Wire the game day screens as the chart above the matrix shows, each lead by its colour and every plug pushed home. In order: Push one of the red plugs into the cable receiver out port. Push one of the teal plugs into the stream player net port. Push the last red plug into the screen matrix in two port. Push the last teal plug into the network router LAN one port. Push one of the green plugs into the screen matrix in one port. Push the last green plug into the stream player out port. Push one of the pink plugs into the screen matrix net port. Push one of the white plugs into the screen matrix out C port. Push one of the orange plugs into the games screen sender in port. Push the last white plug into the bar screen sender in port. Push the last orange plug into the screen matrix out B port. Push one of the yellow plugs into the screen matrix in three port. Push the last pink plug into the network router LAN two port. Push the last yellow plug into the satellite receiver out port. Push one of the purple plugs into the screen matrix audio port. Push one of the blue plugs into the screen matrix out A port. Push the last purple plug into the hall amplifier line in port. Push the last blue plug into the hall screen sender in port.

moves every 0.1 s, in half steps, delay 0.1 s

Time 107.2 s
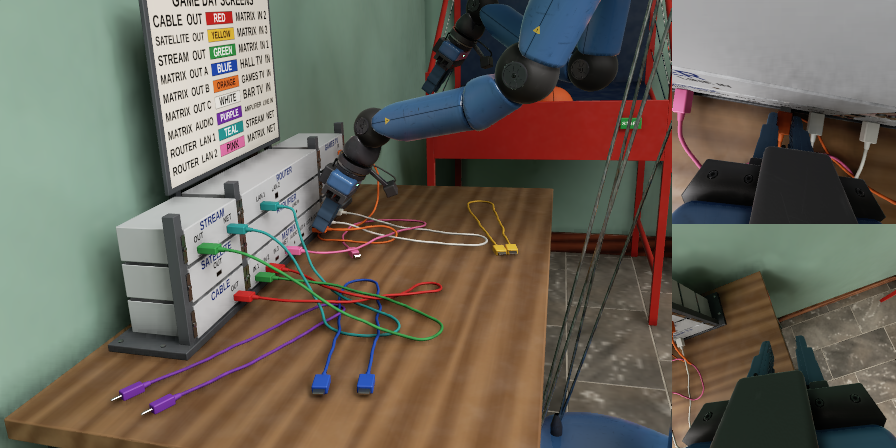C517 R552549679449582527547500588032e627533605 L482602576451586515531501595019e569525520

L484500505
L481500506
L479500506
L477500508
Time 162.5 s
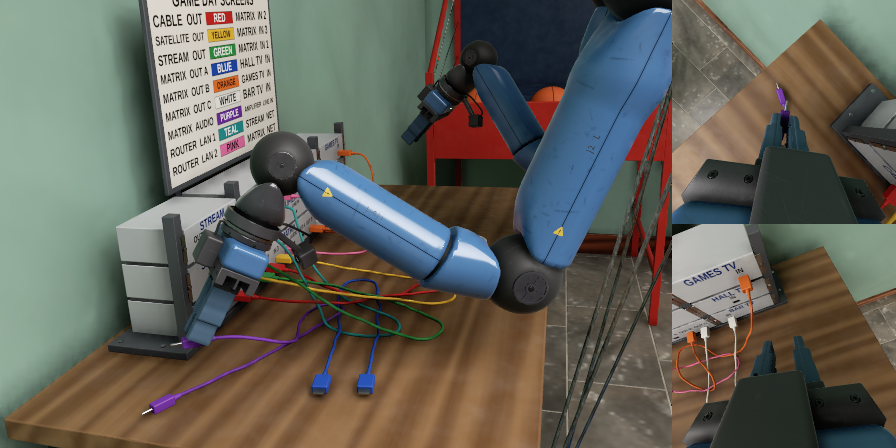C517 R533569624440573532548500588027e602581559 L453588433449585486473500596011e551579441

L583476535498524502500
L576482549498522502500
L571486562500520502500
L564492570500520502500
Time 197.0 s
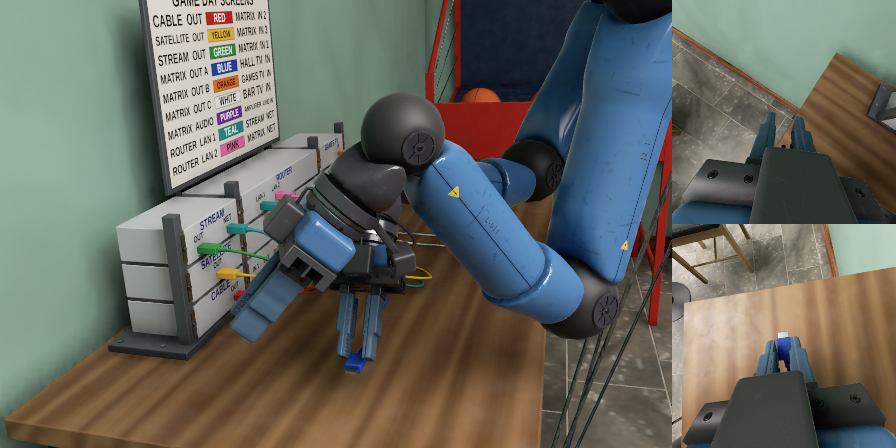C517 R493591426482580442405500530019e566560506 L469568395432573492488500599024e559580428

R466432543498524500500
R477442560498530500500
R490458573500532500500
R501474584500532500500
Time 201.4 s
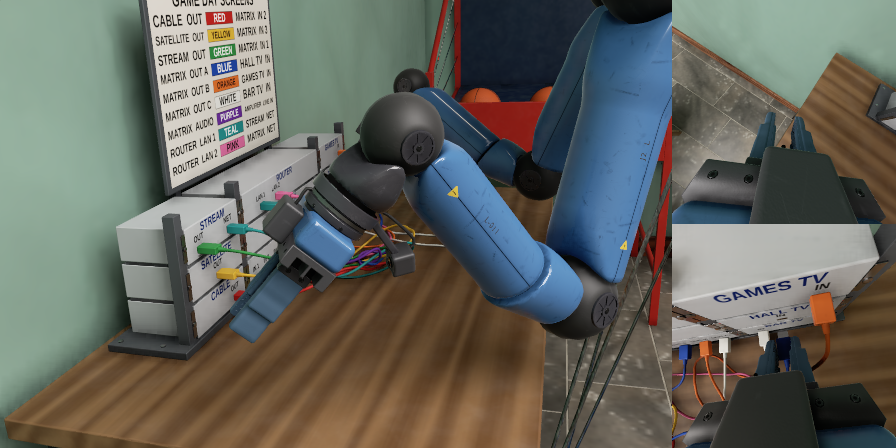C517 R499587614443580518531501595019e589578562 L469568395432573492488500599024e559580428

hold
hold
hold
R492498505500500498500
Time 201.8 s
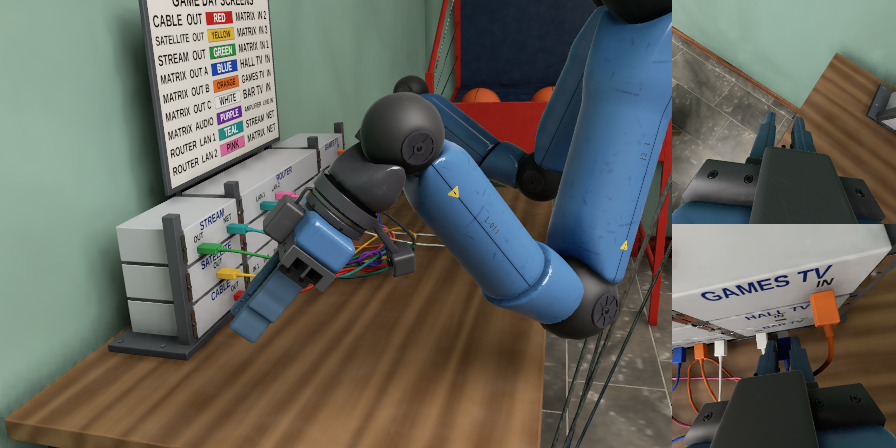C517 R499588615443580519531500595019e589578561 L469568395432573492488500599024e559580428

R481496508500498496500
R479498506
R486500505
R490500505
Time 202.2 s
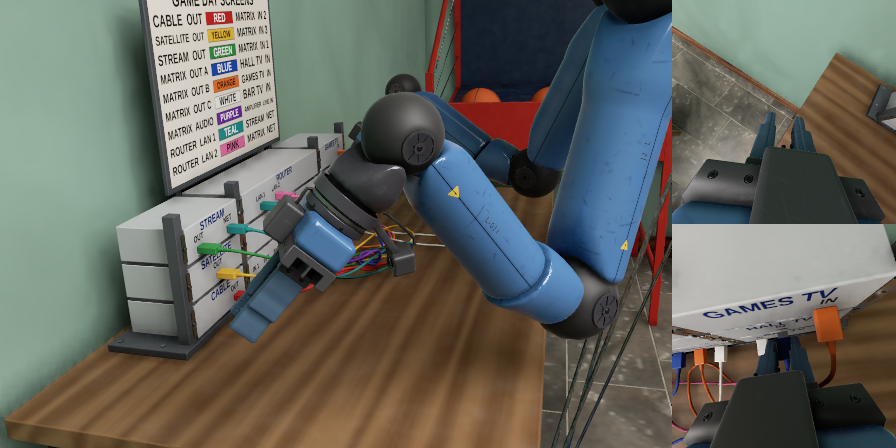C517 R495588616444581518531500595019e586576564 L469568395432573492488500599024e559580428

R492498505
R490500503
R488498505
R485498507
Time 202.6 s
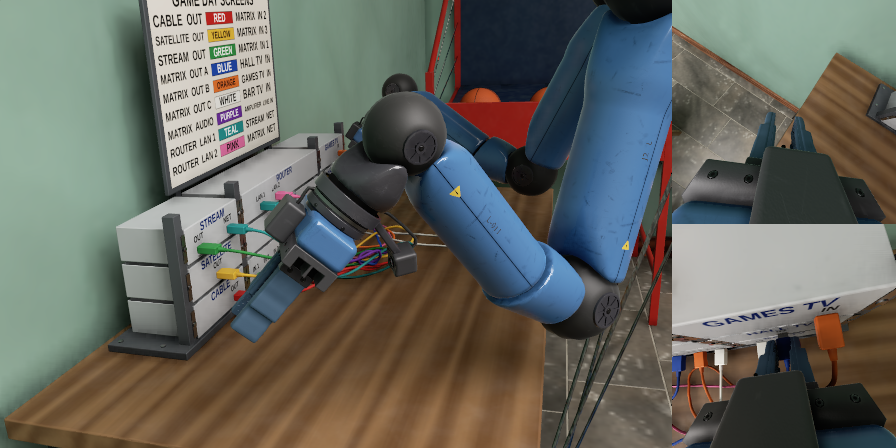C517 R494588616445581518531500595019e584576564 L469568395432573492488500599024e559580428

R483500507
R481500508
R479500508
hold
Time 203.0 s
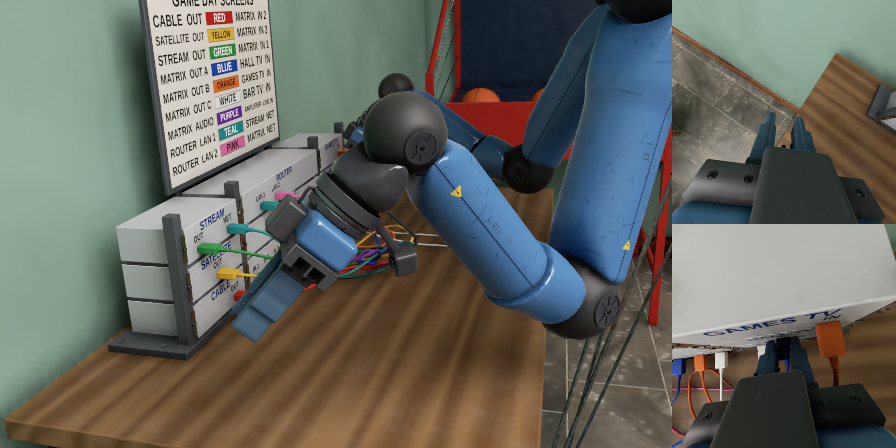C517 R493588617446582517530500595019e583575565 L469568395432573492488500599024e559580428

R488500505
R498500504
R506500500
R506500499
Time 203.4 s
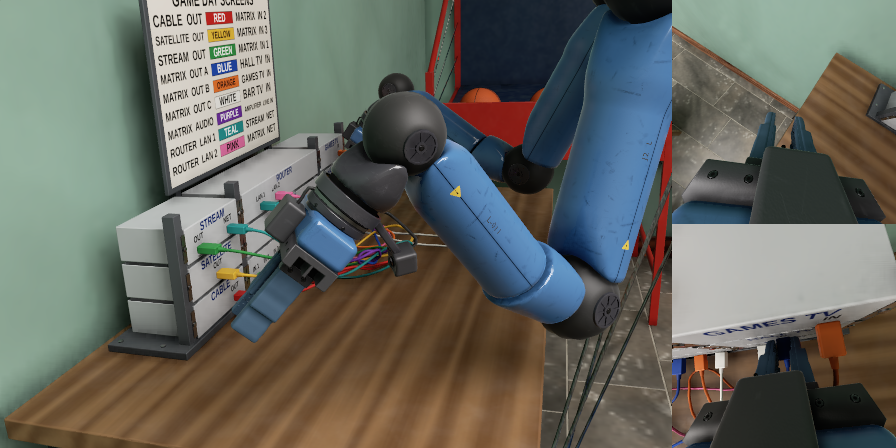C517 R493588617444581518530500595019e584576565 L469568395432573492488500599024e559580428

hold
R504498498
hold
R504498498500500500510
R506498499500500500508
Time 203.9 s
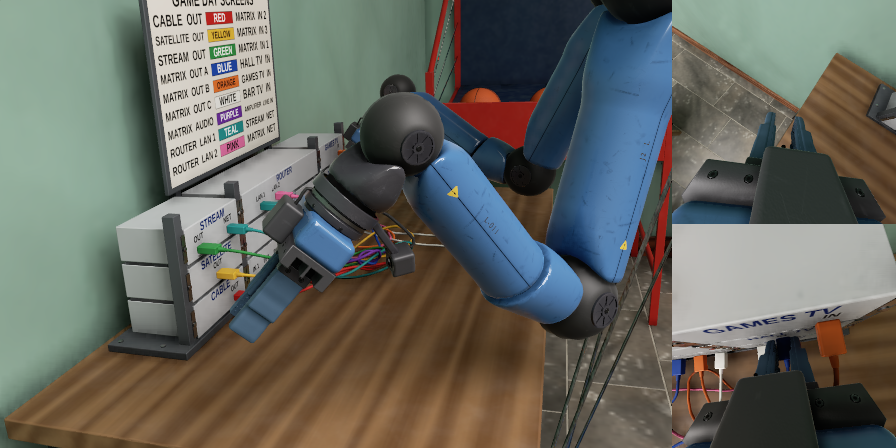C517 R493588617444581518530500595019e584576564 L469568395432573492488500599024e559580428

R506498499
hold
hold
hold
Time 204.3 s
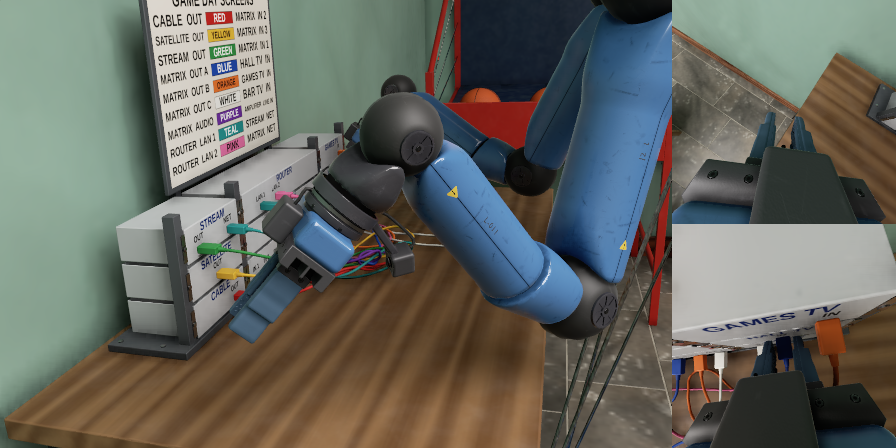C517 R494588617444580518531500595027e585576564 L469568395432573492488500599024e559580428

R502500500
R510494497
R523484492
R537474487
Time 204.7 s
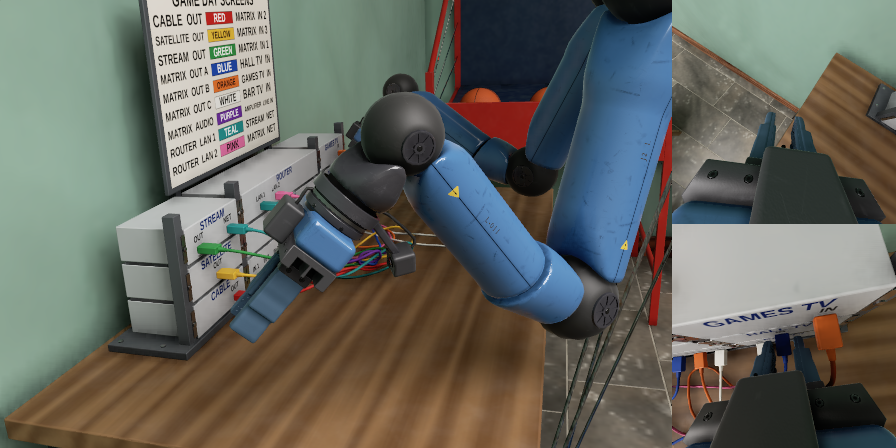C517 R495587616444581518531500595027e586577564 L469568395432573492488500599024e559580428

R546464484
R544458484498500498500
R540452483498502498500
R546452484500504500500
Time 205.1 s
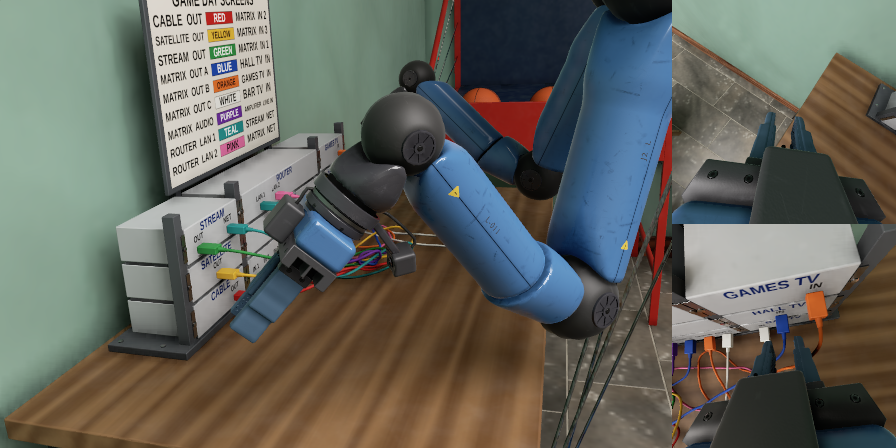C517 R505578613444581518531500595027e589578563 L469568395432573492488500599024e559580428

R557460487500506500500
R567480496498508500500
R570502508498508498500
R561530519500510498500
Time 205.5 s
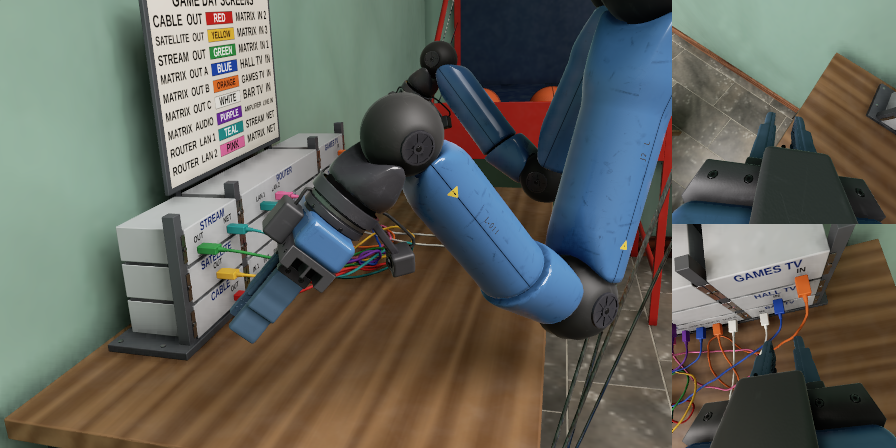C517 R518572611445581521536501593027e595580560 L469568395432573492488500599024e559580428

R548550528500510498500
R539560533500510498500
R533560535500510498500
R530554531500508500500
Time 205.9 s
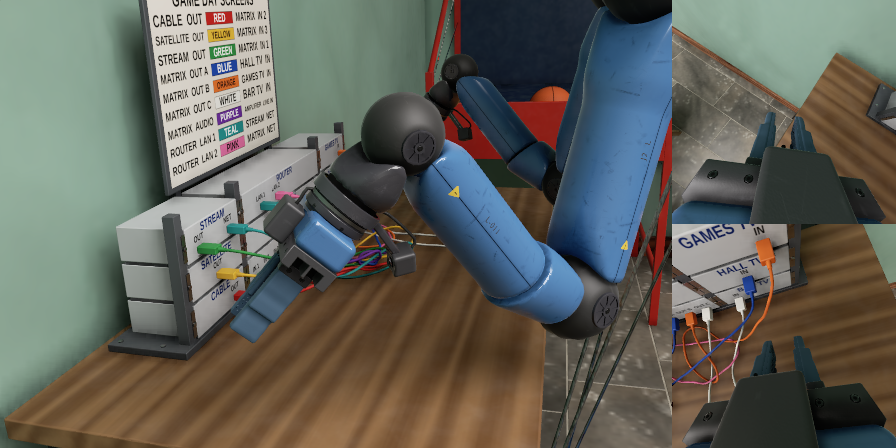C517 R528583617448582524542500591027e603582555 L469568395432573492488500599024e559580428

R524546526500506500500
R518536522500506498500
R515528515
R509516509500502500500
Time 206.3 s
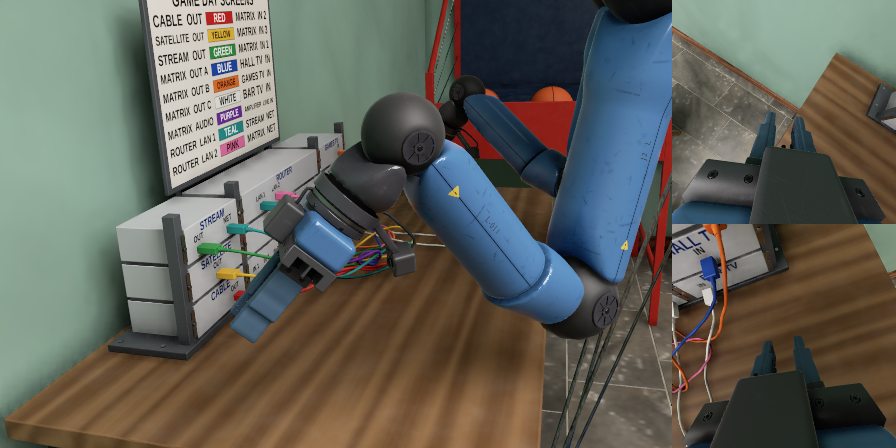C517 R533592623449582527547500589027e607583552 L469568395432573492488500599024e559580428

hold
hold
hold
hold
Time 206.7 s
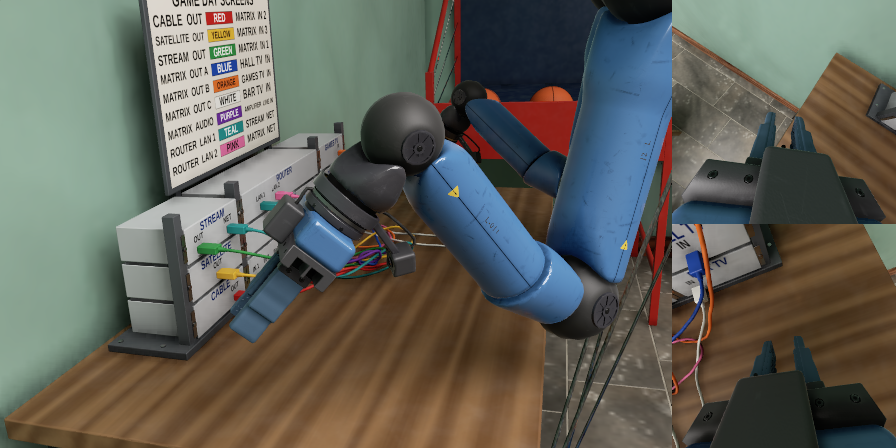C517 R534594623449582527547500588027e607583552 L469568395432573492488500599024e559580428

hold
R500500500
hold
hold
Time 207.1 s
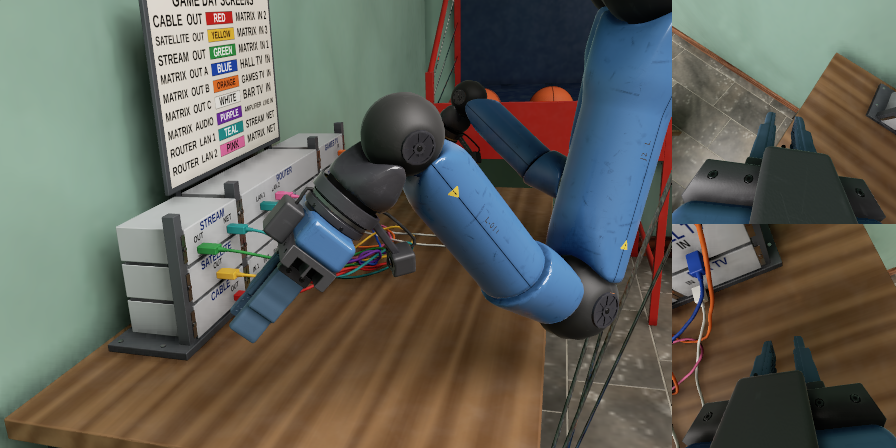C517 R534594623449582527547500588027e607583552 L469568395432573492488500599024e559580428

hold
hold
hold
hold
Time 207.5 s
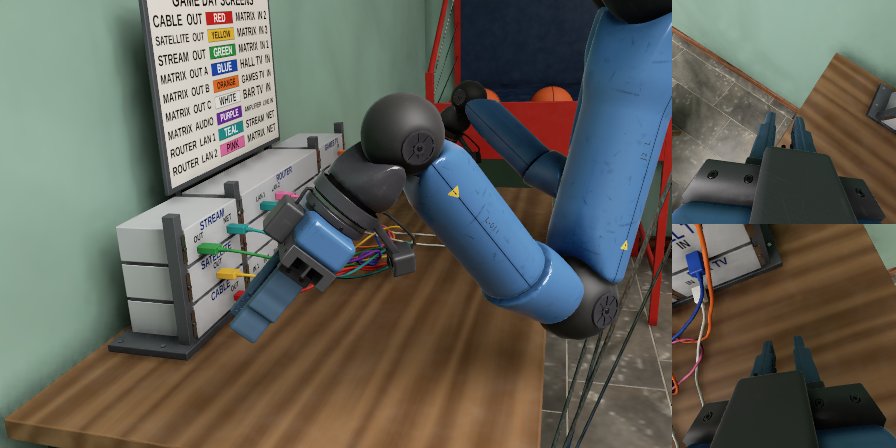C517 R534594623449582527547500588027e607583552 L469568395432573492488500599024e559580428

done
